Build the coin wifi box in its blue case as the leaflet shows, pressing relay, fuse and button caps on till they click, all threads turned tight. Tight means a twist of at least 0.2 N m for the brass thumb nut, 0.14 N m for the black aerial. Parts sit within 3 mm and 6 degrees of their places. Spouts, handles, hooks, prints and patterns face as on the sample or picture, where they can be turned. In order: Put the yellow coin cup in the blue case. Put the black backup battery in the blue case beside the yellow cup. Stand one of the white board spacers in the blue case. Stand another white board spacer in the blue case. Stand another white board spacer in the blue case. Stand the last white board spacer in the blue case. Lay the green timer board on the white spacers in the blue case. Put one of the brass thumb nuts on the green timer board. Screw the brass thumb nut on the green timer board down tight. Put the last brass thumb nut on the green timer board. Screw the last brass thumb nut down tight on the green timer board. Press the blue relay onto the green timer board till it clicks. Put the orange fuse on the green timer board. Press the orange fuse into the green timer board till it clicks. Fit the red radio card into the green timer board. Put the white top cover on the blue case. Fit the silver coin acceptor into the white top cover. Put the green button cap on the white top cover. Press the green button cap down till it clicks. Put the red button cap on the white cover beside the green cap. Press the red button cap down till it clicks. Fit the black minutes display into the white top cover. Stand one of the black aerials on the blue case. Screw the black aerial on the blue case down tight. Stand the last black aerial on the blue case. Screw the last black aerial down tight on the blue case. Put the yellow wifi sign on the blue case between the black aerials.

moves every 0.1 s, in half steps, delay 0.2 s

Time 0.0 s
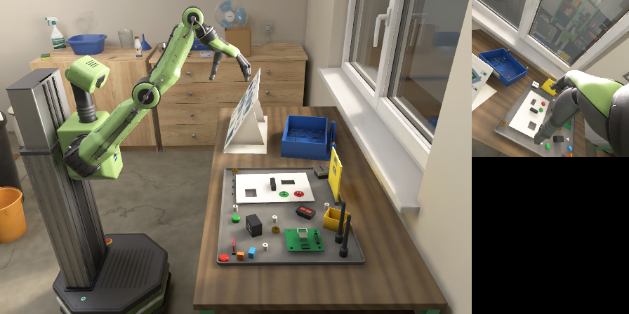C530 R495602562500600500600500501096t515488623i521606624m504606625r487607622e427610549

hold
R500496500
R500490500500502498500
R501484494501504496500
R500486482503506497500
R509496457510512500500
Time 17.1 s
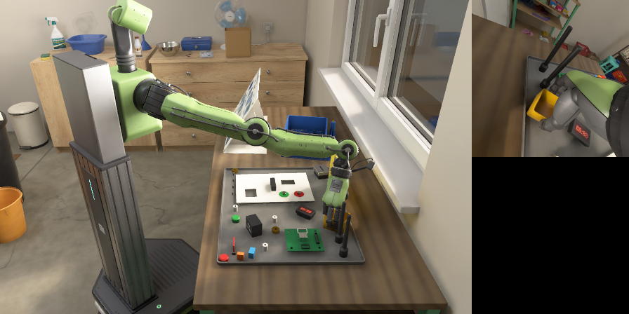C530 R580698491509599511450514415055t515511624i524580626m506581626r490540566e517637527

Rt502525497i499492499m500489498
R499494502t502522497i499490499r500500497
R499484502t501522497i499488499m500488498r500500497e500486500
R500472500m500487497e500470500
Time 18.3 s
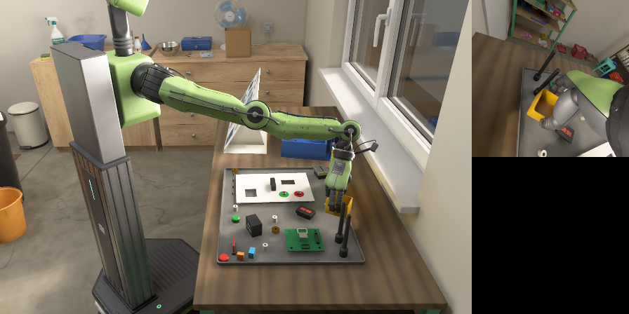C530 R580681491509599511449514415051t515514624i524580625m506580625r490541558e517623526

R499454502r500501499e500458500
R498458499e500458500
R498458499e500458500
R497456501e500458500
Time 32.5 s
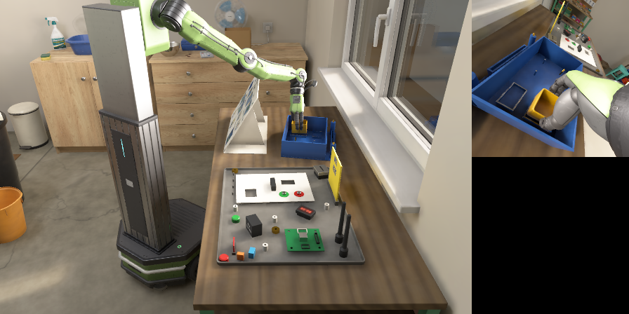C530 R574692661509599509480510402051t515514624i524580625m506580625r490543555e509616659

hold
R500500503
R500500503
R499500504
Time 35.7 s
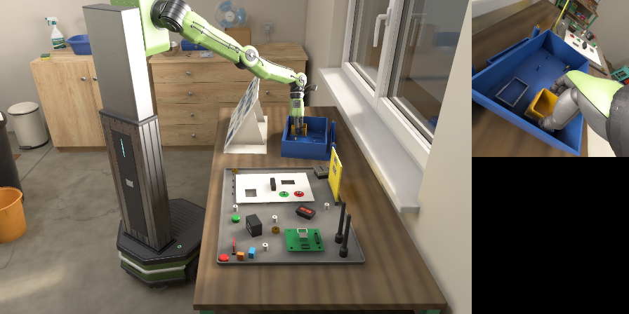C530 R573697661506599513483514402051t517513625i523580625m506579625r490543555e511613662

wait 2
Rt499512498i500495499m500495499
Rt501500500i500500501m500499500
Rt500499500i500502500m500502500
Rt500498500i500503500m500503500
Rt500498500i500504500m500504500
Rt500497500m500504500
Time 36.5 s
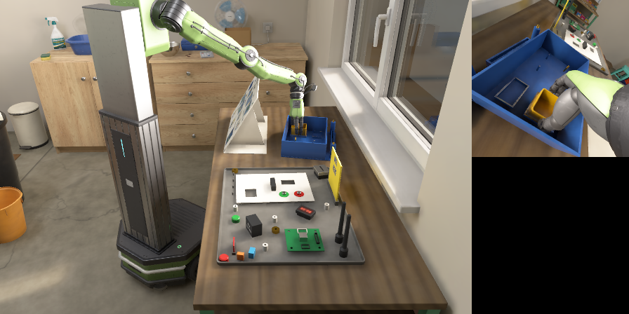C530 R573698660507599513483514402055t517510624i523581626m505580625r490543555e511613662

Ri500502500
Rt499499500r500499502
Rr500499505
Rt498501500r500499505
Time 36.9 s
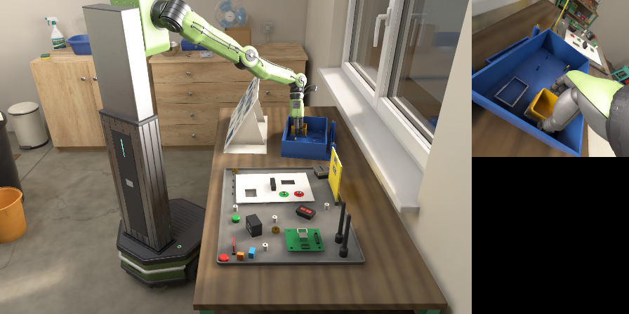C530 R573698660506599513483514402062t517508624i523585626m506584625r490543555e510613662

Rm501501500r500499505
Rr500499505
Rr500499505
hold
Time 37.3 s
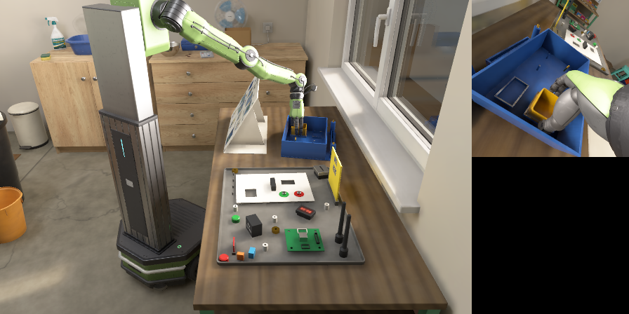C530 R573698660506599513483514402061t516508624i523585626m506585625r490541562e511613662

hold
R500486500497500500500
R500470500495502503500
R499454502492502503500
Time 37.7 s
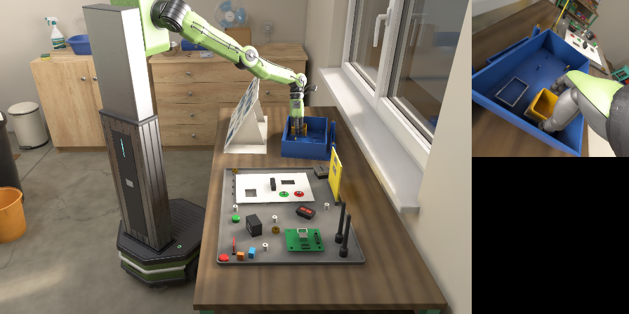C530 R573698660506599513483514402061t515508624i523585626m506585625r490540566e511613662

R499444502490500502500
R503434497490498499500
R511428488491494498500
R533448465495486490500
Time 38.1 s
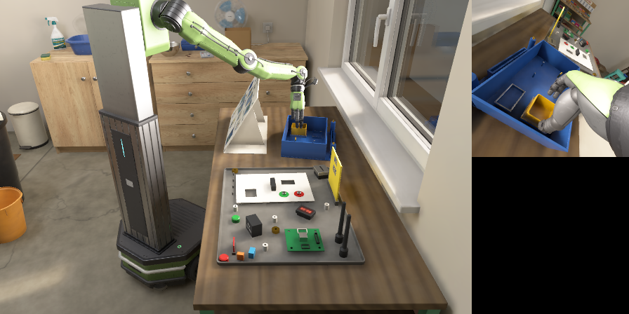C530 R573688660505600506482507402061t515508624i523585626m506585625r490540566e509616658

R554476441496478483500
R565490429496474480500
R567490429496472480500
R564486433495470482500
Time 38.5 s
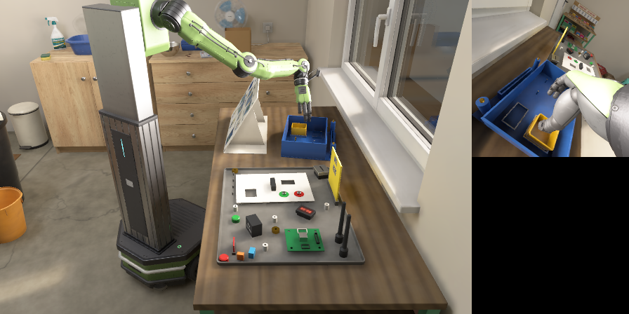C530 R582679651513599503494504400061t515508624i523585626m506585625r490540566e509617649

R560480438492470482500
R556476442492470482500
R554474444492470482500
R550472448490470484500
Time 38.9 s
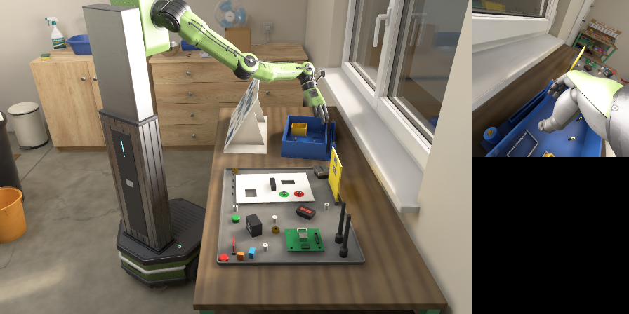C530 R596675638525597503516499401061t515508624i523585626m506585625r490540566e510615639

R549468453489470485500
R547466456488470487500
R541464459488472487500
R537464466488474487500
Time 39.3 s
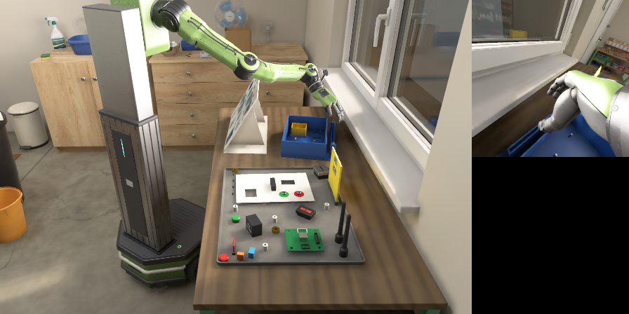C530 R607669627535594502536488408061t515508624i523585626m506585625r490540566e510613630

R532466472488474489500
R527470478489478491500
R521474482491482492500
R519476485491482492500
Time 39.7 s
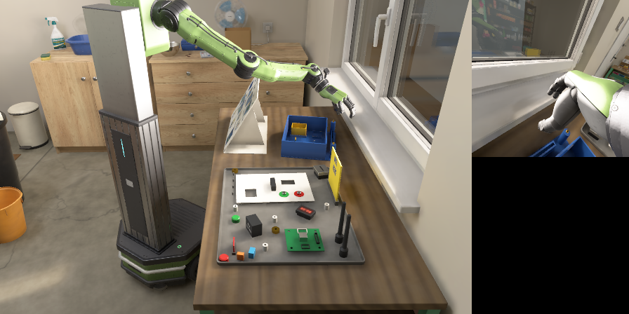C530 R615662620542591501552477418061t515508624i523585626m506585625r490540566e511609623

R517476486491484495500
R509484492495490496500
hold
hold
